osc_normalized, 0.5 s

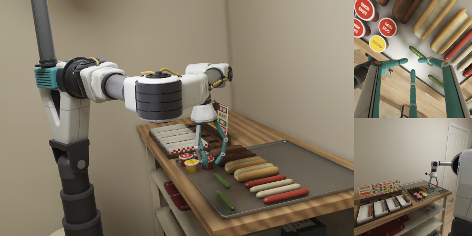R 283 -419 78, 5 0 -100, -34 -94 -2, 33, tips 0 -23 199, 20 12 200, -20 11 199. Base. Camera -560 -1188 504, 66 71 -23, 71 -69 -10

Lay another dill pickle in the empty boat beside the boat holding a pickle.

[-0.342, -0.446, -0.038, -0.010, 0.063, 0.429, 0.62, 0.000, 0.000, 0.000, 0.000, 0.000, 0.000, 0.000, 0.000, 0.000, 0.000, 0.000, 0.000]
